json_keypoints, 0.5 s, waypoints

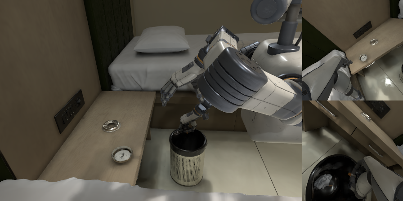R 297 -300 328, -1 1 -100, 100 1 -1, 0, tips 17 37 106, 19 55 108, 7 45 64, -10 42 57, -22 41 52. L 327 46 748, -1 -3 -100, -100 -1 1, 96, tips 15 12 123, 21 -106 124, 4 -106 125, -13 -107 122, -28 -104 102. Camera 332 640 1091, 14 -85 -50, -99 -13 -6
{"right": {"points": [297.6, -301.5, 447.5, 286.6, -300.4, 327.6, 306.6, -300.2, 327.4], "thumb": [17.4, 37.4, 106.3], "index": [18.8, 55.5, 108.2], "middle": [6.6, 44.6, 64.4], "ring": [-10.0, 42.3, 57.1], "little": [-21.7, 40.9, 52.1]}, "left": {"points": [327.6, 49.7, 867.9, 268.9, 44.9, 748.3, 384.9, 46.5, 747.6], "thumb": [15.0, 12.0, 123.1], "index": [21.1, -105.7, 124.2], "middle": [4.0, -106.2, 125.3], "ring": [-12.6, -106.9, 121.5], "little": [-28.2, -104.4, 102.2]}}

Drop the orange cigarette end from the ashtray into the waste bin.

{"right": {"points": [297.5, -301.3, 439.5, 286.6, -300.4, 319.6, 306.6, -300.2, 319.4], "thumb": [17.6, 40.8, 104.7], "index": [19.5, 51.3, 106.0], "middle": [6.6, 44.8, 65.1], "ring": [-10.1, 42.6, 56.9], "little": [-21.3, 40.9, 52.0]}}
